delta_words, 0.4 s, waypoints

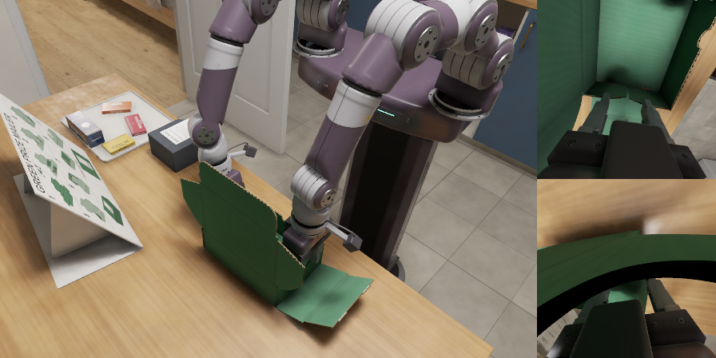R -60 732 658, 25 95 -21, -70 32 64, 66. L 92 719 516, 0 100 -1, 67 1 74, 57. Base. Camera 1617, 2 68 73, 100 -3 0

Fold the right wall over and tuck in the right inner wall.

R left 3 down 24 away 1 tipaway 11 ccw 1 tipleft 13 close 16 L right 3 down 10 away 1 tipright 1 close 1 B500500500
